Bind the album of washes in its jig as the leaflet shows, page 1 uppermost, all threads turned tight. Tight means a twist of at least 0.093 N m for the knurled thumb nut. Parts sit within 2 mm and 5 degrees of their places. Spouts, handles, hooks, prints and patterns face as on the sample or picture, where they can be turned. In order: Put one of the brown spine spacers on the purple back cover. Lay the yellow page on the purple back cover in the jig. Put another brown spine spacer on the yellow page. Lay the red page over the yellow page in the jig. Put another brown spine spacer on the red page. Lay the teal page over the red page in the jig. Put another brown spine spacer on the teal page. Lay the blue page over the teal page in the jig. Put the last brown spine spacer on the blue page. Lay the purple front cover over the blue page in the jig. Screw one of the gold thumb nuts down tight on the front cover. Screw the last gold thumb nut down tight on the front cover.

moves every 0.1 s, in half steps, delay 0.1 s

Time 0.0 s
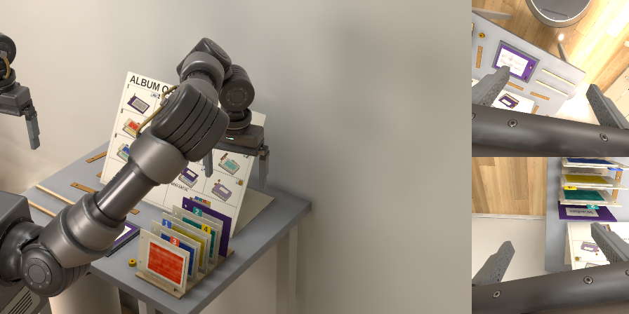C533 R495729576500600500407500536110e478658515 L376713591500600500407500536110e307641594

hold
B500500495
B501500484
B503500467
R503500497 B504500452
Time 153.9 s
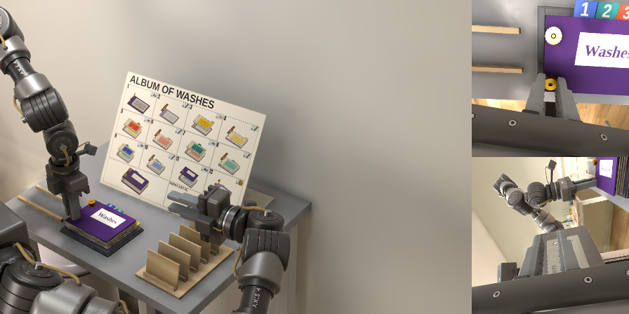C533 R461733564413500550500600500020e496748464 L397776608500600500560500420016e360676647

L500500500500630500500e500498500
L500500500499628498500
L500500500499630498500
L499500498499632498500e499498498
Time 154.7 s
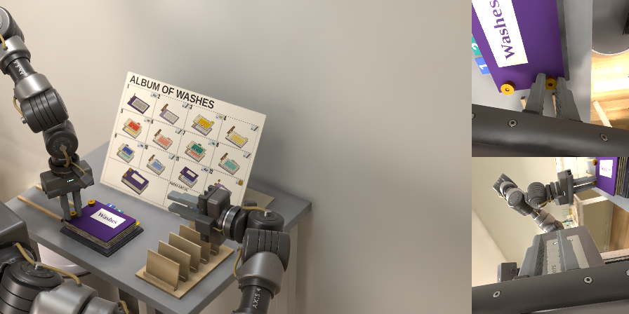C533 R461733564413500550500600500020e496748464 L397776608500600500409500458016e360675647

L500500500500630500500e498498501
L499500498500632500500
L500500500500630500500e499498498
L500500500500622500510
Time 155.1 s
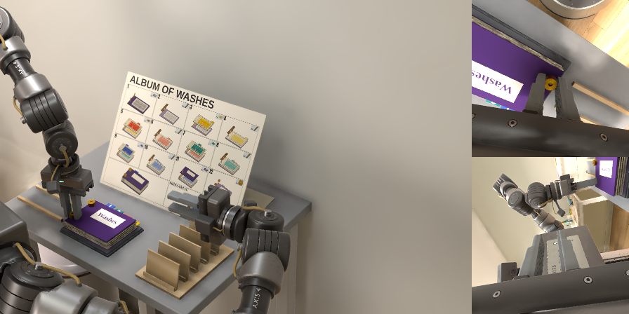C533 R461733564413500550500600500020e496748464 L397776608500600500410500544016e360675647

L500500500500588500500
hold
L500500500500476500500e499496498
L500500500500424500500
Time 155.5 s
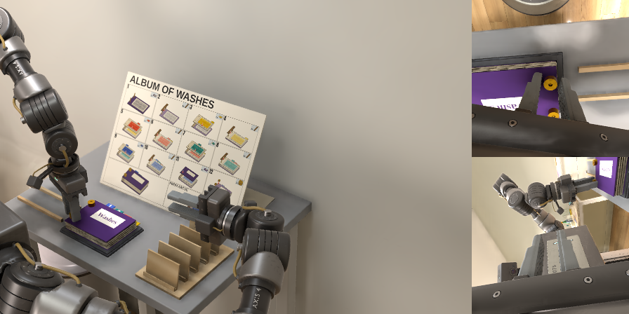C533 R461733564413500550500600500020e496748464 L397776608500600500441500581026e360676647

L500500500500388500500
L500500500498376501500e500500500
L500500500498370501500
L500498500500370500500
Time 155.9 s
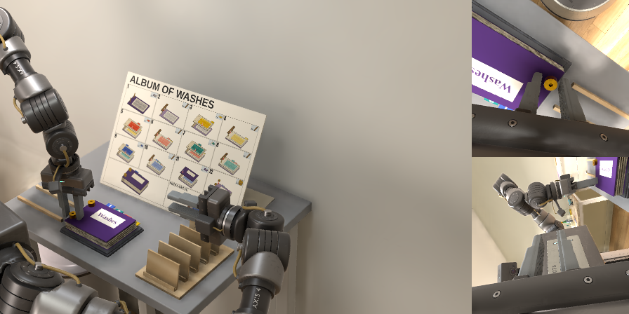C533 R461733564413500550500600500020e496748464 L397776608500600500402500519026e360676647

L499500498500370500500e500500500
L500500500500370500500
L500500500500370500500
L498500501500370500500e499498498
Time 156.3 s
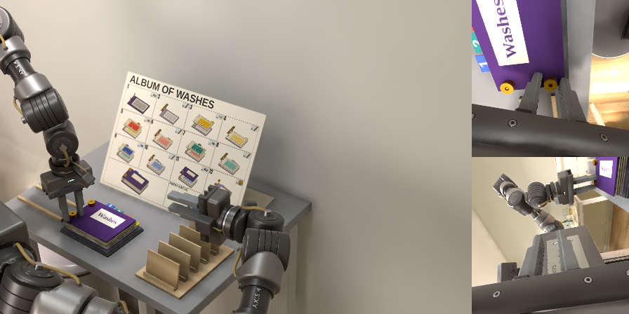C533 R461733564413500550500600500020e496748464 L397776608500600500423500436026e360675647

L498500501500370500500
L500498500500372500500
L500498500500370500500e499500498
L500500500500370500500
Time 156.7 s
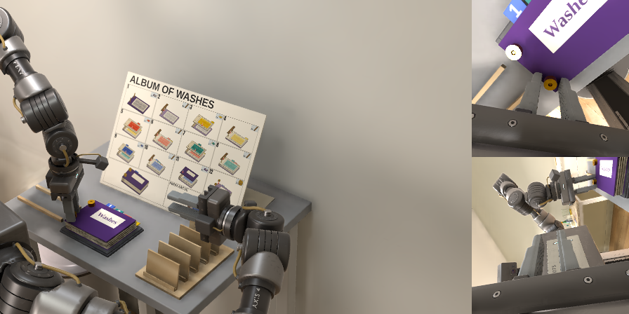C533 R461733564413500550500600500020e496748464 L397776608500600500502500400026e360676647

L500500500500370500500
L500500500500372500500e502498499
L500500500500370500500
L500498500500370500500
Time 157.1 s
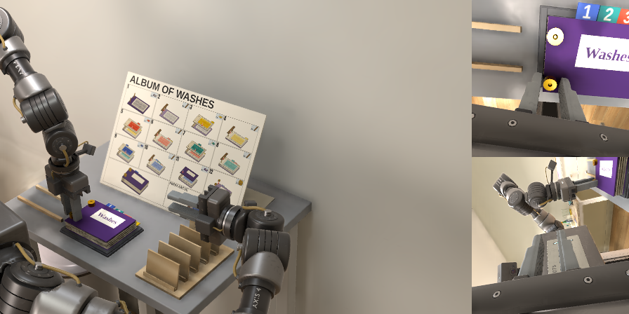C533 R461733564413500550500600500020e496748464 L397776608500600500579500439026e360676647

L499500498500370500500e499500498
L500500500500370500500
L500500500500370500500
L500498500498370501500e500498500
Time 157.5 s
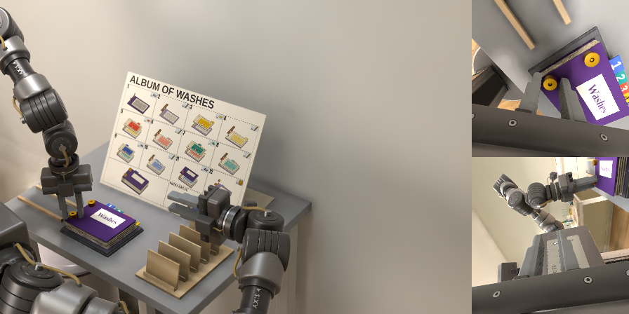C533 R461733564413500550500600500020e496748464 L397776608500600500597500523026e360676647

L498500501498370501500
L498500501500370500500
L500500500500370500500e501500497
L500498500500376500475
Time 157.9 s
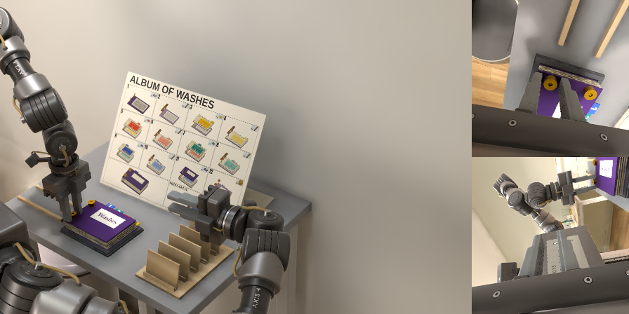C533 R461733564413500550500600500020e496748464 L397776608500600500544500590026e360676648

L500498500500410500500
L500500500500452500500
L500500500500482500500
hold
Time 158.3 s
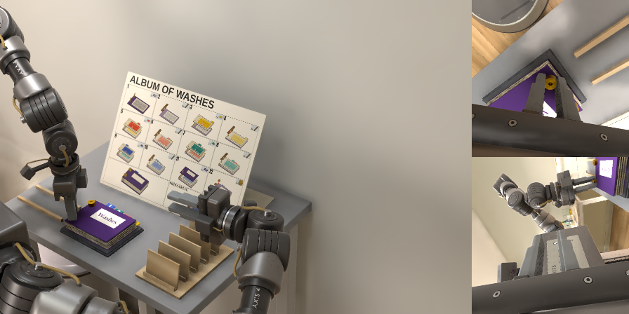C533 R461733564413500550500600500020e496748464 L397776608500600500492500600016e360676647

hold
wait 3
L500500500500544500500
L500500500500586500500e499498498
L500500500500616500500
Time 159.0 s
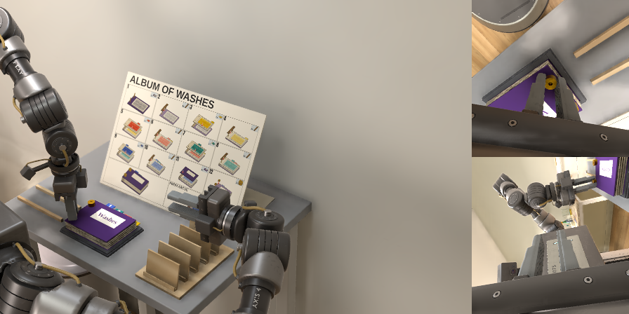C533 R461733564413500550500600500020e496748464 L397776608500600500499500600016e360676647

L500500500500624500500e499496498
L500500500500628500500
L500500500500630500500
L500500500500630500500e501500497
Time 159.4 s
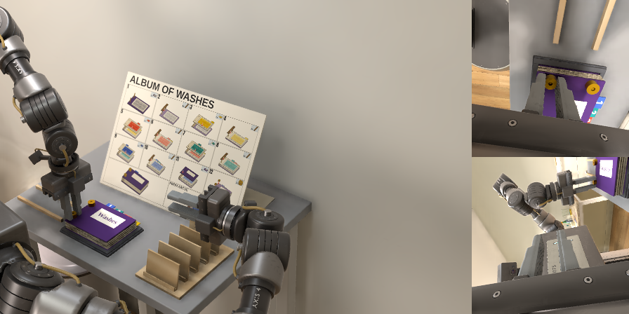C533 R461733564413500550500600500020e496748464 L397776608500600500573500568016e360675647

L500500500500630500500
L500500500500630500500
L500502500500630500500e501498497
L500502500500630500500
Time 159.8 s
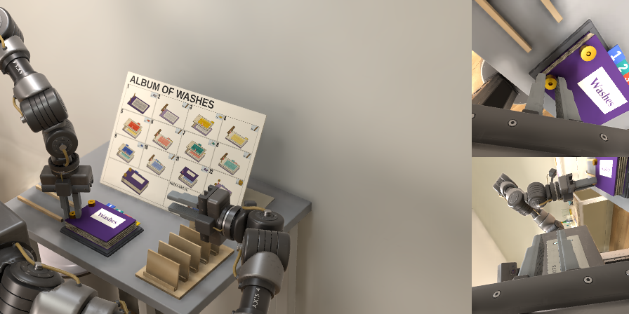C533 R461733564413500550500600500020e496748464 L397776608500600500599500485016e360676648

L500502500500630500500
L500502500500630500500e502500499
L500502500500630500500
L500502500500630500500
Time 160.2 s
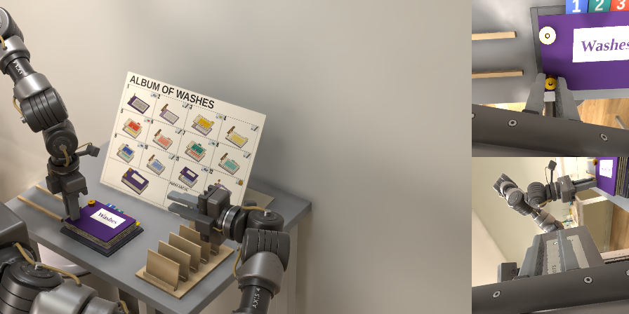C533 R461733564413500550500600500020e496748464 L397776608500600500551500414016e360675647

L500502500500630500500e500500500
L502502499500630500500
L502502499499630498500
L502502499499630498500e500500500
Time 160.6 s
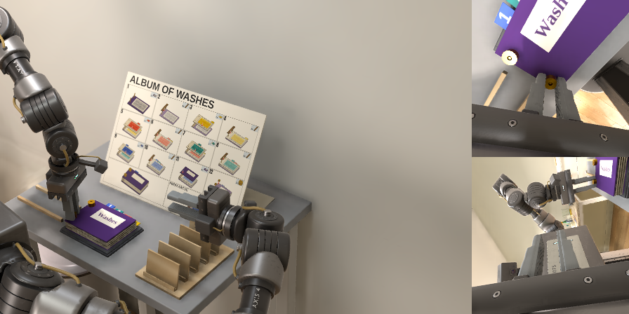C533 R461733564413500550500600500020e496748464 L397776608500600500464500407016e360675647

L502502499500630500500
L500502500500630500500
L500502500499630498500e498500501
L500502500500632500500
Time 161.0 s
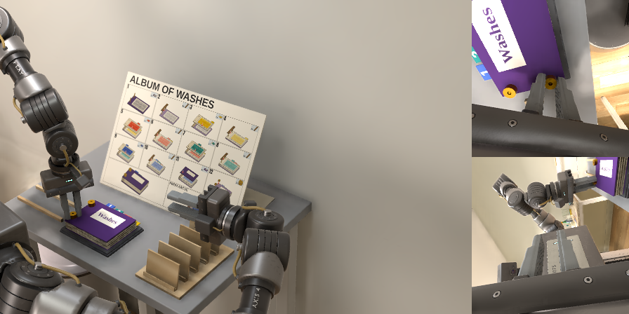C533 R461733564413500550500600500020e496748464 L397776608500600500405500468016e360675647

L500502500500632500500
L500502500500630500500e501502502
L500502500500624500510
L500502500500588500500
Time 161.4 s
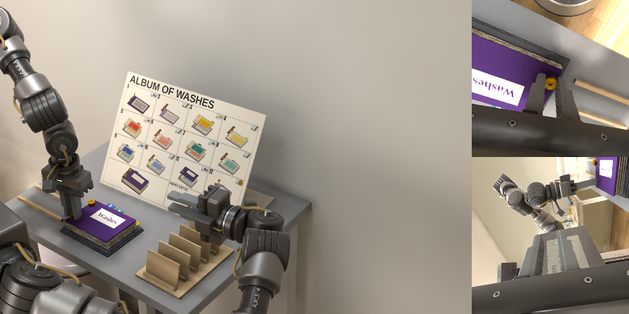C533 R461733564413500550500600500020e496748464 L397776608500600500416500554016e360675647

hold
L500502500500476500500
L500500500500424500500e499496498
L499498498500388500500
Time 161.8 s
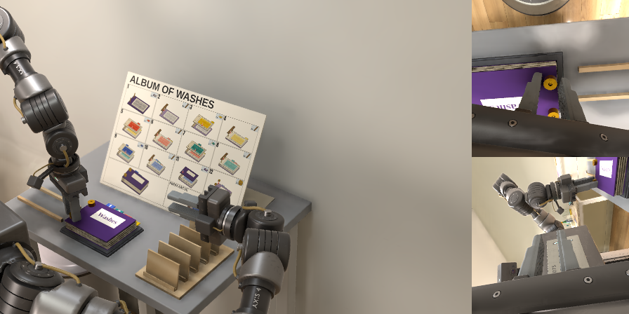C533 R461733564413500550500600500020e496748464 L397777608500600500438500578026e360676647

L500498500500374500500
L500500500500370500500e498500501
L500500500500370500500
L500500500500372500500e499496498
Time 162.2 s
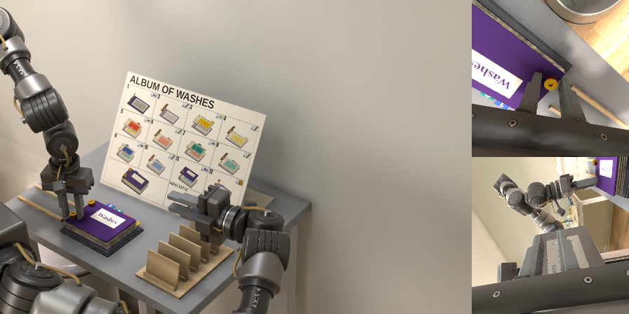C533 R461733564413500550500600500020e496748464 L397776608500600500400500509026e360676647

L500500500500370500500
L498500501500370500500
L498500501500370500500e498500501
L500500500500370500500
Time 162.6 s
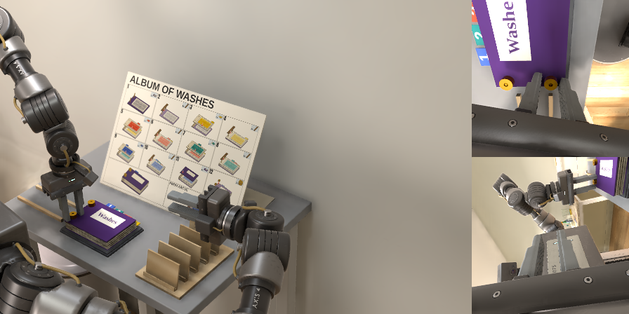C533 R461733564413500550500600500020e496748464 L397776608500600500431500428026e360676647

L500500500500370500500
L499500498500370500500e500498500
L500500500500370500500
L500500500500370500500
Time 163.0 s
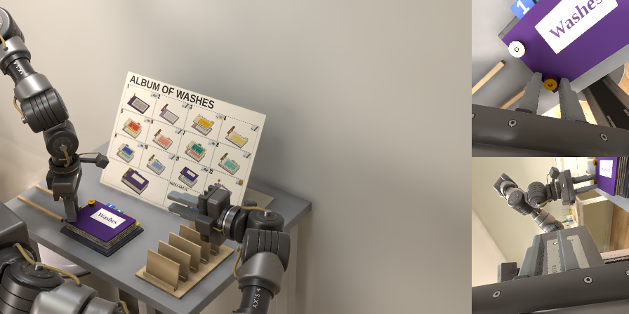C533 R461733564413500550500600500020e496748464 L397777608500600500512500401026e360676647

L500500500500370500500e499498498
L500500500500370500500
L500498500500372500500
L500500500500370500500e502500499
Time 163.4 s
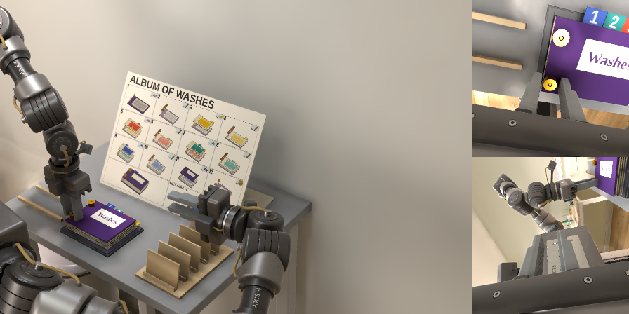C533 R461733564413500550500600500020e496748464 L397777608500600500585500447026e360675647

L498500501500370500500
L500500500501370502500
L499500498500370500500e500500500
L500500500500370500500
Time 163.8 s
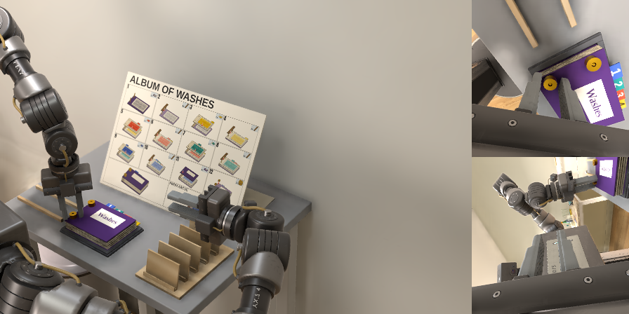C533 R461733564413500550500600500020e496748464 L397776608500600500595500533026e360676647

L498500501500370500500e497498499
L500500500498370501500
L500500500500376500474
L500500500500412500500e500498500
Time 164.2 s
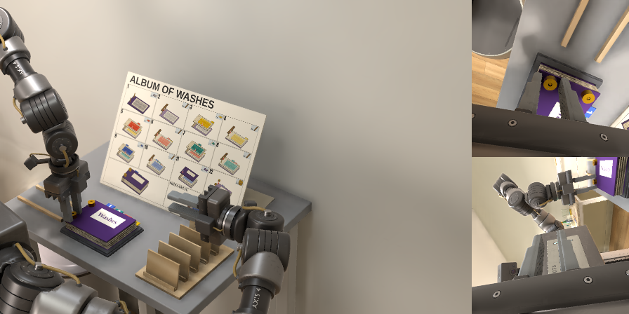C533 R461733564413500550500600500020e496748464 L397777608500600500534500594026e360676647

L500500500500454500500
L500500500500482500500
hold
hold
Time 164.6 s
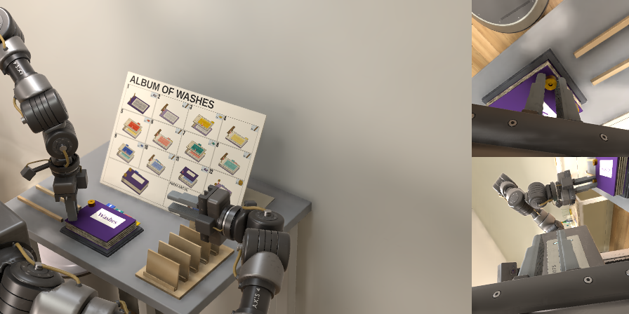C533 R461733564413500550500600500020e496748464 L397777608500600500492500600016e360676647

hold
hold
hold
L500500500500542500500
L500500500500586500500
